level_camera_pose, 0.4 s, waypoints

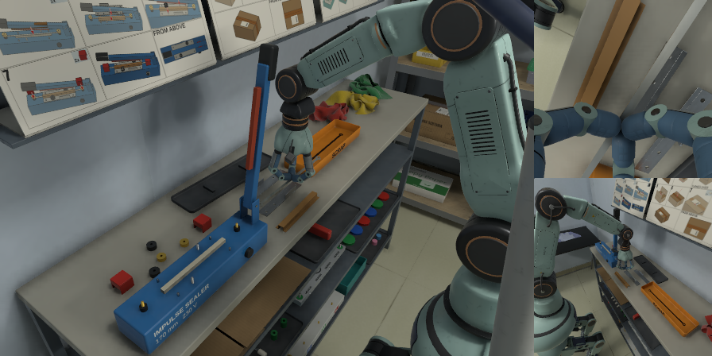R 68 561 815, -1 100 1, -78 -1 62, 2, tips 0 -11 132, 6 4 132, -8 5 132. Base. Camera 1489, 1 57 82, 100 -1 0
R517640454499600501422499562002t500500500i500500500m500500500 B500500500

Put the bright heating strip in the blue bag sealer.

R535634441500600500421500561000t500504498i496497496m504497496
